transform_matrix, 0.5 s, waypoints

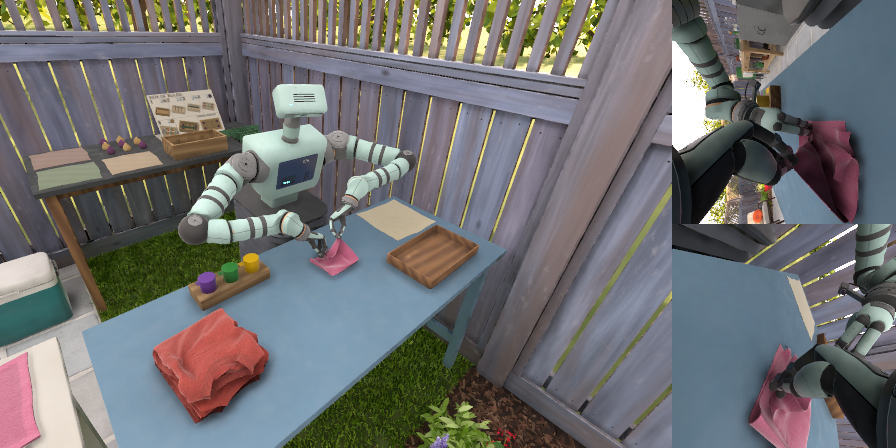R 410 -91 16, 35 7 -94, 1 100 8, 0, tips 14 46 103, 19 40 105, 6 41 105. L 433 -16 85, 59 -25 -77, 36 93 -2, 0, tips 13 -43 100, 20 -41 103, 3 -45 104. Base. Camera 1177 -715 775, -63 57 -53, 65 76 4
right matrix: -0.938 0.007 0.346 0.410 0.034 0.997 0.072 -0.091 -0.345 0.080 -0.935 0.016; gripper: 0.000; thumb: 0.014 0.046 0.103; index: 0.019 0.040 0.105; middle: 0.006 0.041 0.105
left matrix: -0.725 0.361 0.587 0.433 0.264 0.932 -0.246 -0.016 -0.636 -0.023 -0.771 0.085; gripper: 0.000; thumb: 0.013 -0.043 0.100; index: 0.020 -0.041 0.103; middle: 0.003 -0.045 0.104
base: 0.000 0.000 0.000

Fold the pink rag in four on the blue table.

right matrix: -0.936 0.005 0.353 0.410 0.031 0.997 0.067 -0.091 -0.352 0.073 -0.933 0.015; thumb: 0.016 0.065 0.093; index: 0.016 0.023 0.096; middle: 0.004 0.033 0.100
left matrix: -0.842 0.256 0.474 0.462 0.204 0.966 -0.159 -0.021 -0.499 -0.037 -0.866 0.095; thumb: 0.016 -0.053 0.094; index: 0.017 -0.034 0.098; middle: 0.004 -0.039 0.101
base: -0.001 0.001 0.000
